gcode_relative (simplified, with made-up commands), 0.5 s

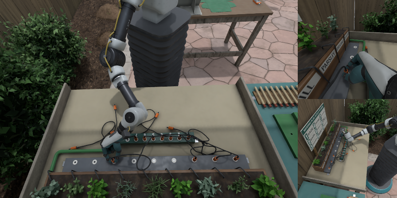R 307 -740 59, 41 -48 -77, -76 -65 0, 3, tips 15 33 124, 16 57 126, 7 45 63, -10 43 56, -22 42 51. Base. Camera 553 -738 758, -39 41 -83, 76 64 -4

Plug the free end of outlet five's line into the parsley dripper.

G91 G1 X-0.1 Y-0.7 Z-3.1 A0.0 B0.0 C0.0 S0.3
M100 (thumb) 0.5 1.0 -0.1
